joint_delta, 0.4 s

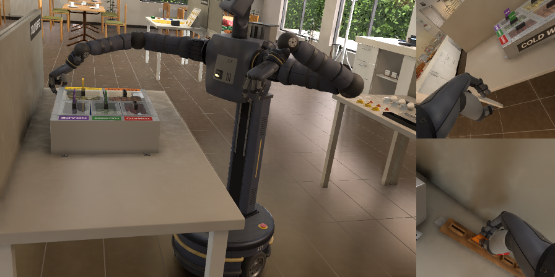R joints 94 66 -102 71 70 -52 43, 626 -559 44, 0 0 -100, 87 -50 0, 0, tips 15 38 124, 24 54 125, 6 54 125, -10 40 65, -21 39 59. L joints 103 99 -71 129 99 -80 17, 370 371 220, 0 -1 -100, -96 26 0, 24, tips 15 -27 124, 23 -67 126, 7 -66 126, -10 -40 66, -21 -39 59. Torso joints 594. Base. Camera 1509 1255 576, -68 -65 -34, -71 70 9

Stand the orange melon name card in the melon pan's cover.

R535526519547501447480499t502515495i499493497m499494496r500500496l501501495 L500500500500500500500501t500501500i500500500m500500500l499500499 B500500500
